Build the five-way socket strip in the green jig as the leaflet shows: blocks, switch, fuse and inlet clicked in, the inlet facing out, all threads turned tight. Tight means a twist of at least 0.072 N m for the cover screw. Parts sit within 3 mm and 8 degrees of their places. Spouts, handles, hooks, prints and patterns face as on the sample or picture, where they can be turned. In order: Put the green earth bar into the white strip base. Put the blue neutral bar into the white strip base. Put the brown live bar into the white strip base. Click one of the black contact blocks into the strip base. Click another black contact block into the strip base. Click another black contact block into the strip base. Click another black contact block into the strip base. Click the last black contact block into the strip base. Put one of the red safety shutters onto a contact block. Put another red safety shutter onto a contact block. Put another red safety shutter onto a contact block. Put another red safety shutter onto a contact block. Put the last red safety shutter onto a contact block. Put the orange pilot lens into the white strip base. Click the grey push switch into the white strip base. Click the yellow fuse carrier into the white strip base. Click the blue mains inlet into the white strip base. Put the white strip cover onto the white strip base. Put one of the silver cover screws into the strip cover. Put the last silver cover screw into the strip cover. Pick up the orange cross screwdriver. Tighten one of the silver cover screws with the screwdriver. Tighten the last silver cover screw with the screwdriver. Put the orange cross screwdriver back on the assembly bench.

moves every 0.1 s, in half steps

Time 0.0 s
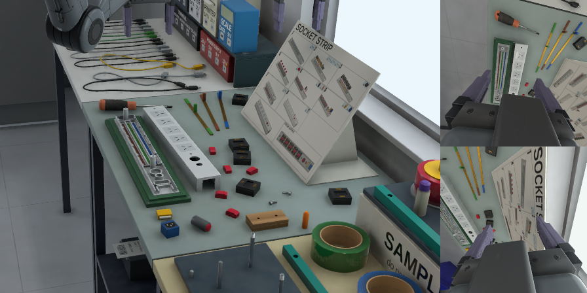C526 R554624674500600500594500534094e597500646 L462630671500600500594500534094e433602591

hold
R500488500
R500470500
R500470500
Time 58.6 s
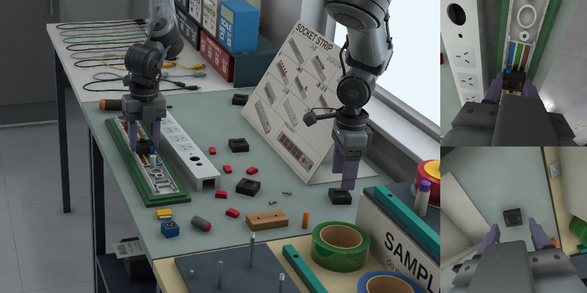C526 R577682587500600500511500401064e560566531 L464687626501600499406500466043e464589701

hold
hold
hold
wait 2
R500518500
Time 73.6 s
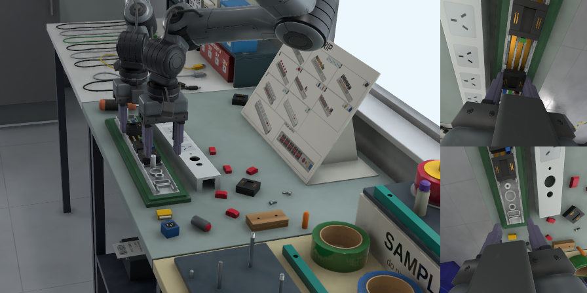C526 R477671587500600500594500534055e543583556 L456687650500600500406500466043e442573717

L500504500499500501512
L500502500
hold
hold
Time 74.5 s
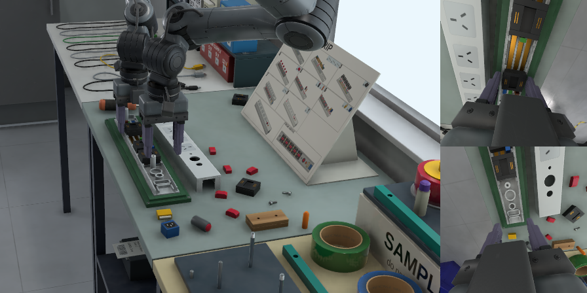C526 R478670587500600500594500534055e543583556 L456687651500600499406499466055e442573717

R508500476 L509468492
R519500449 L525440480500502500509e515488508
R525500432 L558452454501512499500e558522484
R527502428 L586478429501524499500e596558449
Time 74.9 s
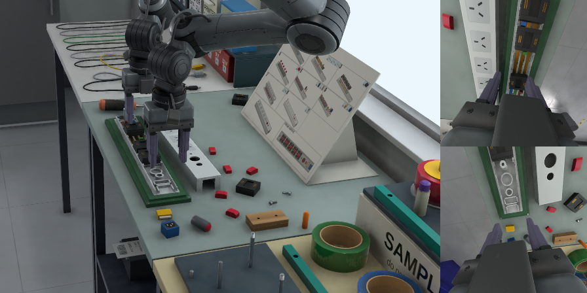C526 R482670576500600500594500534055e547582548 L464678644500600499404500472055e447574717

R521500439 L601494415501532499500e615568425
R514500458 L601500415501534501500e617560412
R505500482 L600500419501536501500e612546409
R502500496 L600502417500536500500e602530407
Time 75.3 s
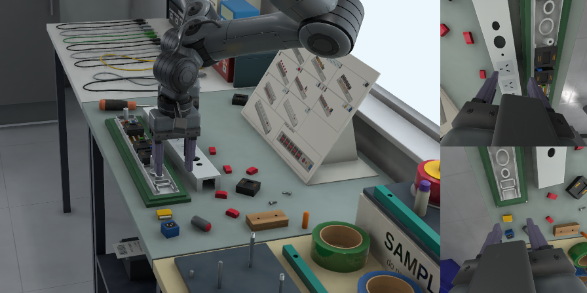C526 R484670568500600500594500534055e551580538 L487677625500600500400500499064e472586700

L600502417500536500500e595516405
L600502417500536500500
L600502417500536500500
L597502419500534500500
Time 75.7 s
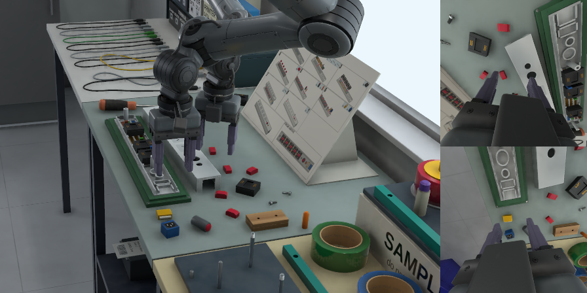C526 R484670569500600500594500534055e551580539 L509678607500600500403500526064e492588679

L595502421500530500500
L588506427501524499500
L561516448500514497500
L531522472
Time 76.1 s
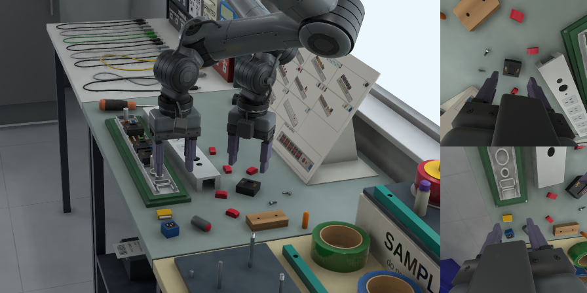C526 R485670568500600500594500534055e551580539 L526680593500600500408500540064e503586660

L510518494500500500500
R500500500 L503506497
hold
hold
hold
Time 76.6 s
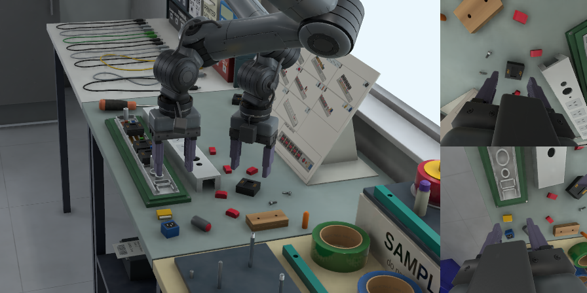C526 R484670569500600500594500534055e551580538 L527682593500600500408500540064e503586658

hold
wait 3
L500518500
L499534499
L496540498
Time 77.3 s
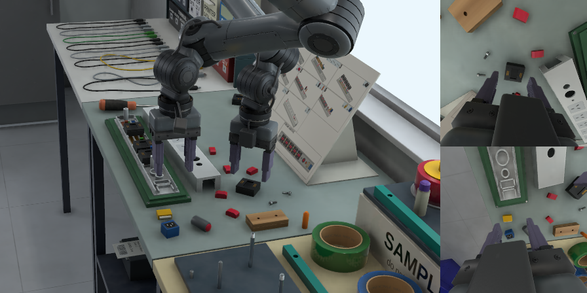C526 R485670569500600500594500534055e551580538 L526685593500600500408500540064e502587657

L497540500
L499532499
L500518497
L500508500
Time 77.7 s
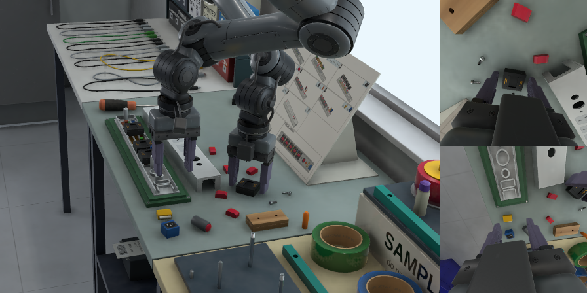C526 R484670568500600500594500534055e551580538 L526692592500600500408500540064e501589654

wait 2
L500500500500500500460
L500500500500500500460
L500500500500500500460
hold
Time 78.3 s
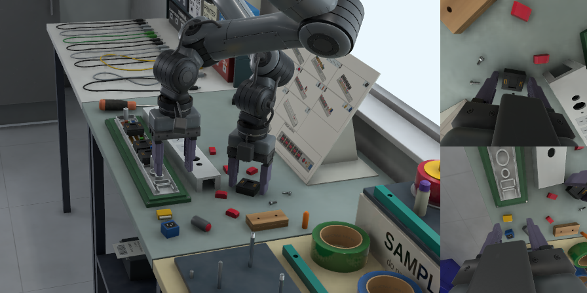C526 R484670569500600500594500534055e551580538 L526693593500600500408500540064e500589654

hold
L500500500500500500460
L500500500500500500490
L500500500500500500490
L500500500500500500490
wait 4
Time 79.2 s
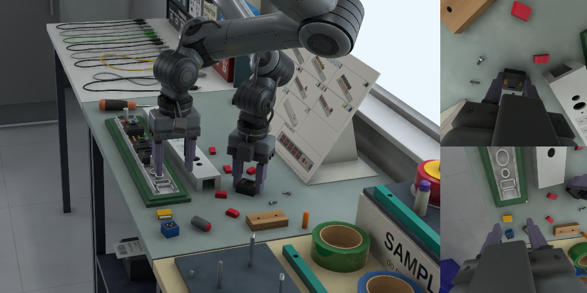C526 R484670569500600500594500534055e551580538 L526693593500600500408500540043e500589654

R507500478e502502463 L500464500
R515500457e502502424 L493432504500498500500e514480531
R517500453e496500415 L466430525500492500500
R512500465e494500425 L432444550501482501500
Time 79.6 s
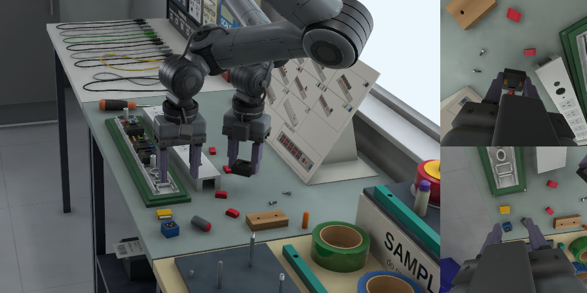C526 R488670560500600500594500534055e551580526 L521680596500600500407500536043e501587661

R502500485e494500454 L408468568501472501500
R500500494 L402488571500466500500
L399498573500462500500
L399500573499462501500
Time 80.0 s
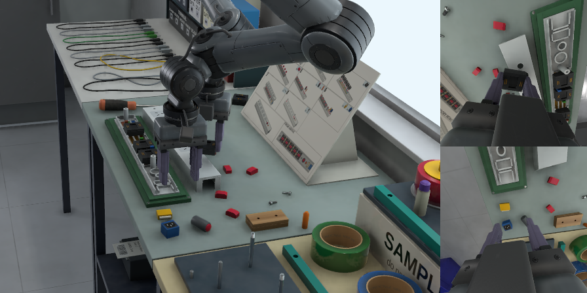C526 R488670559500600500594500534055e551580519 L499677611500600500400500510043e489590680

L400500571499462501500
L401500572501462501500
L401498569501462501500e415484579
L401500569500464500500e410472580
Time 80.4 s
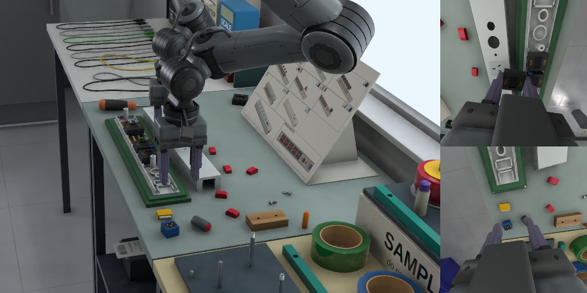C526 R488670559500600500594500534055e551580519 L477677627500600500402500481043e470589698

L407502567500470500500e408460577
L416504562500476500500e415454567
L444514542500486500500e442464543
L469522522
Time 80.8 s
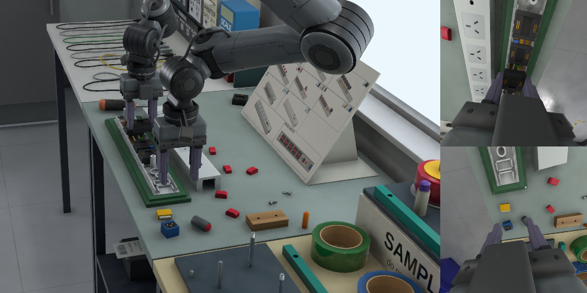C526 R488670559500600500594500534055e551580519 L461679638500600500406500466043e452580712

L490514506
hold
hold
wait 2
L500502500
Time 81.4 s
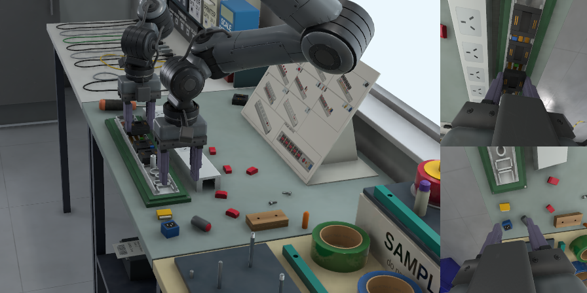C526 R488670559500600500594500534055e551580519 L460680639500600500406500466043e451579713

hold
L500500500
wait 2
L500502500
L497504500500498500500
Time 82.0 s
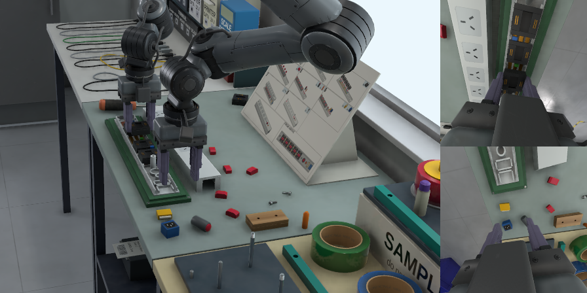C526 R488670559500600500594500534055e551580520 L460681639500600500406500466043e451579713

L497508500
L499510501
L500510500
L500510500
